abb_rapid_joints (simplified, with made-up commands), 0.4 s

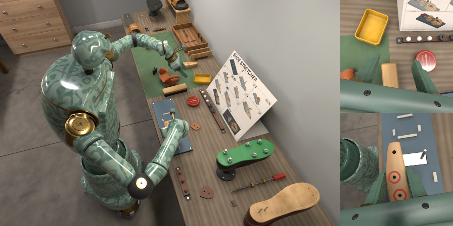R joints 80 41 -77 109 124 -82 153, 436 -63 72, -22 55 -80, 93 36 -1, 36. L joints 68 67 -51 125 85 -97 -98, 541 312 151, 58 0 -82, 0 -100 0, 60. Torso joints 228. Base. Camera 474 -766 1015, -3 66 -75, 100 -1 -4
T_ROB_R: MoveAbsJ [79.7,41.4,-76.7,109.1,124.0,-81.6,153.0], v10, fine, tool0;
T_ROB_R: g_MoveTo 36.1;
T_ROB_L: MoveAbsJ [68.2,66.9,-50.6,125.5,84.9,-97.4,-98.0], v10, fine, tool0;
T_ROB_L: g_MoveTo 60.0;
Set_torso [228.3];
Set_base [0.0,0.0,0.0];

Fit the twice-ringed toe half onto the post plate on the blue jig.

T_ROB_R: MoveAbsJ [78.5,41.3,-76.9,108.5,122.7,-80.7,151.9], v30, fine, tool0;
T_ROB_R: g_MoveTo 0.0;
Set_base [0.0,-0.1,0.0];
